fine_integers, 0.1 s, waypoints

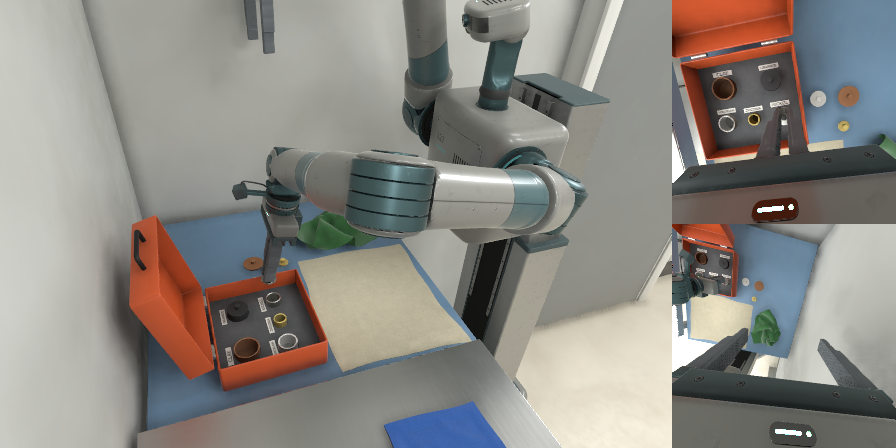R 503 -278 514, 0 0 -100, 9 -100 0, 128. L 575 45 105, 22 0 -98, 0 -100 0, 11. Base. Camera 673 789 749, -26 -78 -57, -95 31 2
50275,-27789,51407,31385,1361,15,12800,57462,4527,10492,31210,72,3399,1104,0,0,0

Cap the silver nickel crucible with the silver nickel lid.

50290,-27847,51388,31380,1361,15,12800,56842,5509,7262,31229,100,3270,860,70,-49,-8
